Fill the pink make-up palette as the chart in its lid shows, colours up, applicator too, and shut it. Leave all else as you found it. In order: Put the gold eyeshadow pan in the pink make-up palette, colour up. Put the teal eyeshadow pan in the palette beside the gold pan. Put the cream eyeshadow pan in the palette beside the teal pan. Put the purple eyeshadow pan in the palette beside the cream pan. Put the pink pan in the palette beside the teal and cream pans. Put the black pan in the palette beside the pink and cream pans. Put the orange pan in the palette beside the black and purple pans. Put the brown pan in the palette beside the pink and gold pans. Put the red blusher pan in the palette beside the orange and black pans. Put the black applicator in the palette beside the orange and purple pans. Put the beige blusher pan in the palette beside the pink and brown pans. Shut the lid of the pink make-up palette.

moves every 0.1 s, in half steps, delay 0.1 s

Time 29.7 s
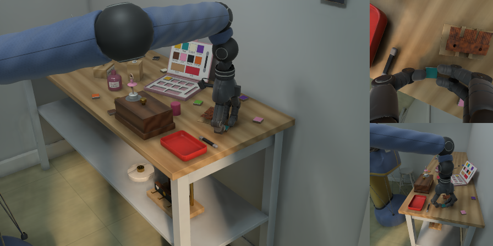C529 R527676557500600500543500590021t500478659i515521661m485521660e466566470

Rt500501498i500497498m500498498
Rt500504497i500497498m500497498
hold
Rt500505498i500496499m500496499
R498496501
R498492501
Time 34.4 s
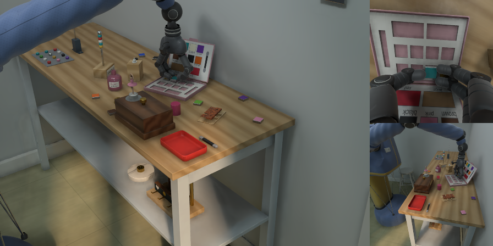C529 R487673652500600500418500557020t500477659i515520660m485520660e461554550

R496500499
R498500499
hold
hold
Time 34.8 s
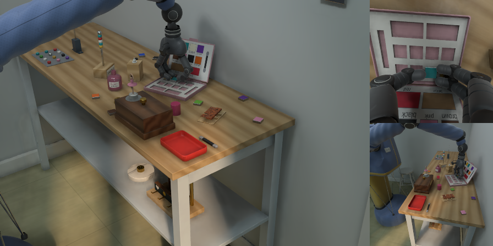C529 R486674652500600500418500557020t500477659i515520660m485520660e461554550

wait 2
Rt500503498i500498499m500498499
Rt500499500i500499500m500499500
Rt500498500i500502500m500502500
Rt500497500i500503500m500503500
Rt500499500
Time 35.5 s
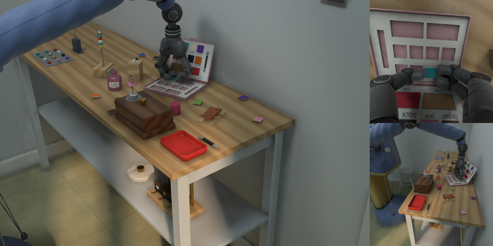C529 R487674652500600500418500557022t500476659i515520661m485520660e461554550

hold
R498494501t500498500i500503500m500503500
R495486503t500498500
R490472505e492486506
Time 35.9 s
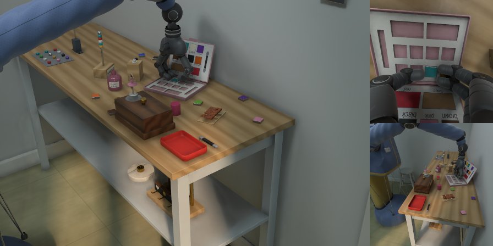C529 R487674652500600500418500557027t500474659i515524661m485524660e461554550

R485454508501496498500e488474505
R475438514503488497500e485466500
R459430519506476493500e483458493
R448434522508464488500
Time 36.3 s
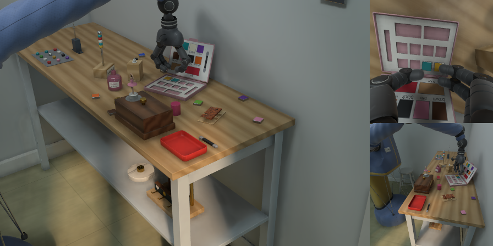C529 R483664655502600502414500552029t500473659i515525661m485525660e459548550

R441444524509454484500
R437458529507448483500
R440464534505446483500
R442468548498446487500e463464539
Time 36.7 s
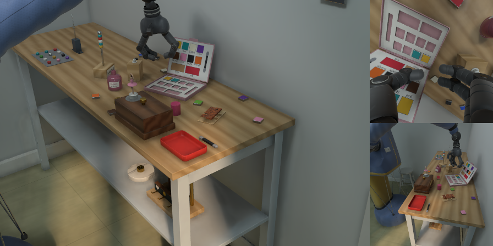C529 R471653660511599509403509520029t500473659i515525661m485525660e454538547

R445468561490448493500e448464576
R459482567482448497500
R488502561479448502500
R517528549476448505500
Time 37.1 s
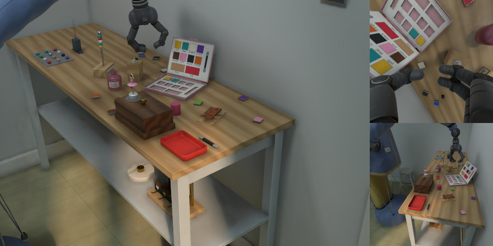C529 R462649673513599506403513481029t500473659i515525661m485525660e444530560

R540544541477450508500e471552606
R544558534481456507500e486572592
R539572522488468507500e496574570
R526570512493482502500
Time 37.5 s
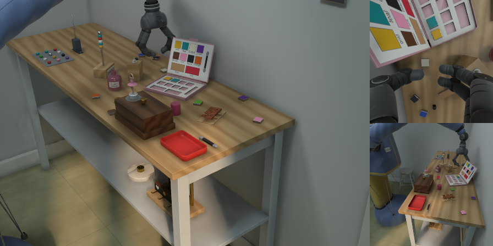C529 R470659680506600493414502449029t500473659i515525661m485525660e438538581

R515556505498492499500
R508536502501496498500e517546511
R504522499e519540506
R500510500e512526503
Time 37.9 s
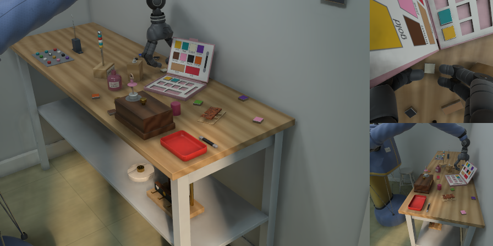C529 R474670682506599491418500443029t500473659i515525661m485525660e439548587

Re505516506
hold
R498496501500500500500
hold
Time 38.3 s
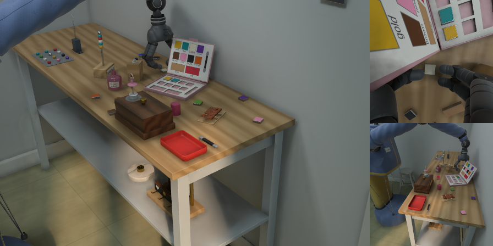C529 R474671681506599492418500443029t500473659i515525661m485525660e441551586

hold
hold
R502506501
R506516500500502500500
R504520499
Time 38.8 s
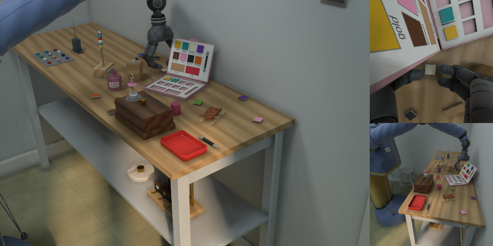C529 R475672682506599492418500443029t500473659i515525661m485525660e441551587

R500514500t500506500i500495500m500495500
R496508501i500494500
Rt500506500m500495500
R498500499i500495500m500495500
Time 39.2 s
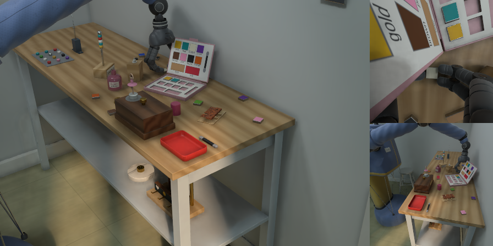C529 R475676682505599492417500444023t500477659i515522661m485522660e441554587

Rt500500499i500499499m500499499
Rt500502498i500497498m500497498
Rt500504497i500497497m500496498
Rm500497499
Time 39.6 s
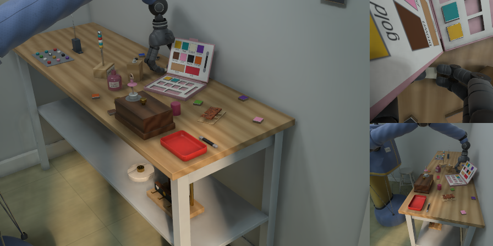C529 R475676682505599492417500444021t500477659i515520661m485521660e442554587

Rt500505498i500496498m500496499
R496496501
R496492501
R496484499
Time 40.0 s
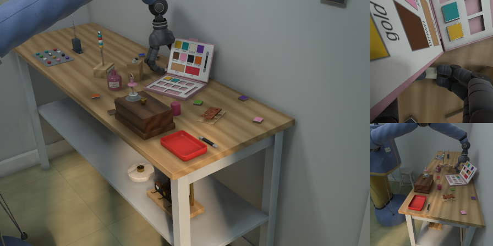C529 R475676682505599492417500444021t500477659i515520660m485520660e442554587

R498472499
R496458501
R495434503
R494408500501502498500
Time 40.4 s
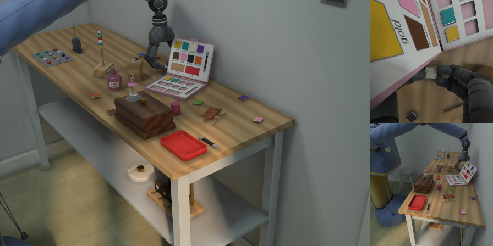C529 R475671681506599492417500444020t500477659i515520660m485520660e441551586

R496382499501506498500
R497366497503510497500e470438489
R500362494508520494500e476434474
R505374485512530493500e493442454
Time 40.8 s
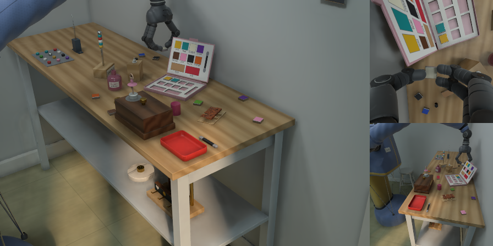C529 R475649682507600493415502447020t500477659i515520660m485520660e436539583

R514418473517542491500
R524468461522550490500
R538512442520552495500
R545538426516550503500
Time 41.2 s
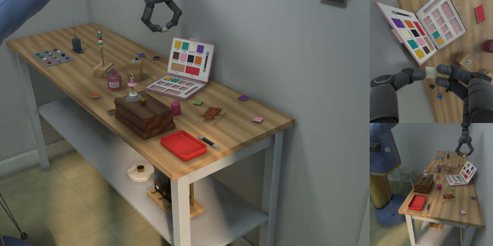C529 R478631676513599503404513474020t500477659i515520660m485520660e440530568

R542562429510550509500
R534576441502552513500e551560463
R525584451495554517500e535560496
R517582455490552518500e519544512
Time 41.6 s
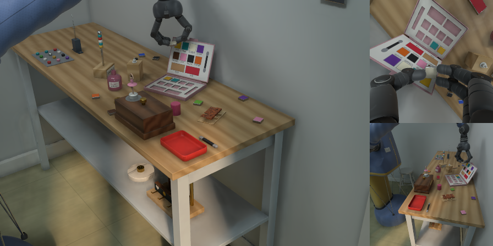C529 R487643662510599506401509512020t500477659i515520660m485520660e453539552

R514576458489548516500e514540517
R516566461490542512500
R514558467491532508500
R513552470492524506500
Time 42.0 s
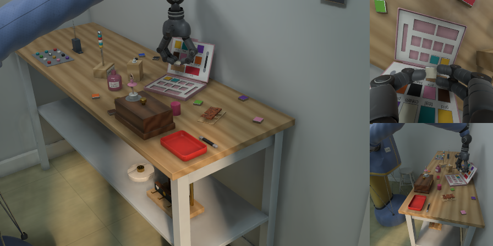C529 R491660653500600498411501545020t500477659i515520660m485520660e457548553

R509538478494514505500
R507526483498508501500
R505512491498504499500
R501506496
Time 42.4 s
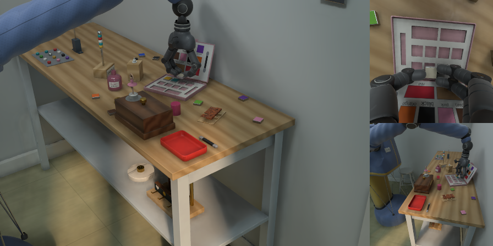C529 R493669648496600494417500556020t500477659i515520660m485520660e460554552

hold
R498498499
Rt500506497i500496499
hold
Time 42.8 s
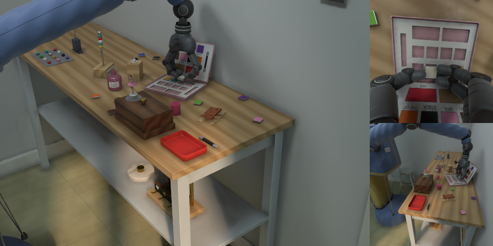C529 R494670647496600494418500557020t500477659i515520660m485520660e461555553

hold
hold
hold
R496508501
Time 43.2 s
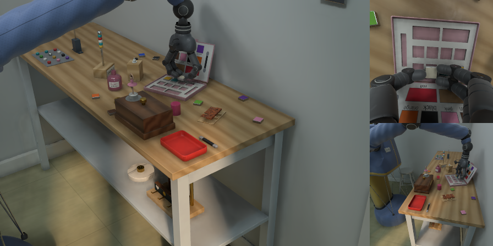C529 R494670647496600494417500556020t500478659i515520661m485520660e461555553

R496516501
R498516501
R498506501
R498502501
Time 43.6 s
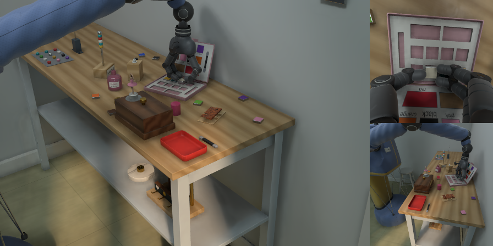C529 R494673648496600493417500556020t500478659i515520661m485520660e461557553

R498500499
R498500499
hold
hold
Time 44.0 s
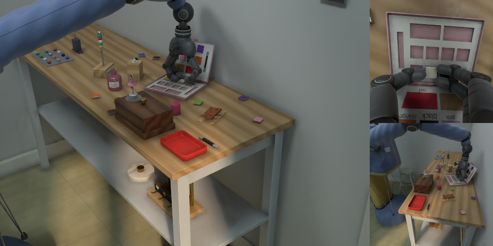C529 R494674647496600494417500556020t500478659i515520661m485520660e461557553

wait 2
Rt500503498i500498499m500498499
Rt500499500i500499500m500499500
Rt500498500i500502500m500502500
Rt500497500i500503500m500503500
Rt500498500
